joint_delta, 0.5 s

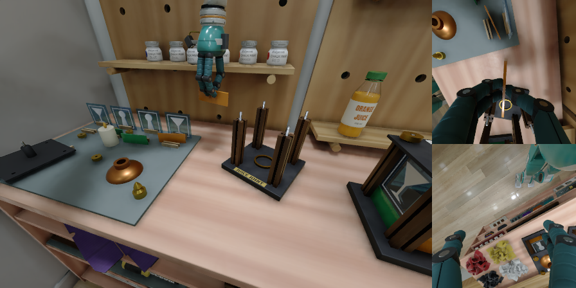R joints 112 108 -75 133 121 -98 -39, 270 -326 386, 0 0 -100, 0 100 0, 126, tips 0 -75 146, 12 74 147, -12 74 147. L joints 88 79 -85 87 -79 79 37, 490 396 207, -2 1 -100, 98 19 -2, 0, tips 0 9 145, 12 -8 146, -12 -7 147. Torso joints 481. Base. Head 45 32. Camera 172 63 317, 60 60 -53, 71 -71 0

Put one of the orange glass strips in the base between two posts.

R498499498500499502499500 L565303500330519564482500t500486493i500510495m500512494 B500500500 E499500
